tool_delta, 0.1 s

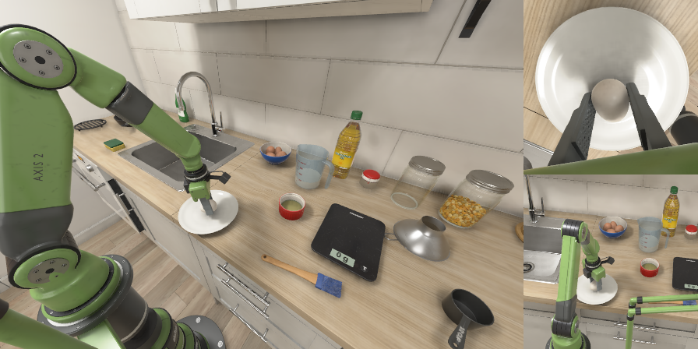R -175 465 435, 9 100 2, 21 0 -98, 41. Camera 1401, 0 60 80, 100 0 0

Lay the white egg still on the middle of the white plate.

R499500510500500500498
